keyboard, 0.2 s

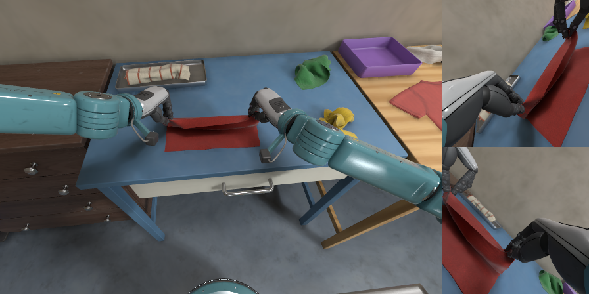R 91 402 403, -20 83 52, -30 -56 77, 0, tips 15 42 124, 23 49 125, 4 50 126. L -145 411 397, 10 95 29, -32 30 -90, 0, tips 14 -36 126, 21 -50 125, 4 -52 126. Base. Head -6 54. Camera 1263, 0 81 58, 100 0 0

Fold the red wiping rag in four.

R> d1 f8 s11 L> d1 f7 s10 k1
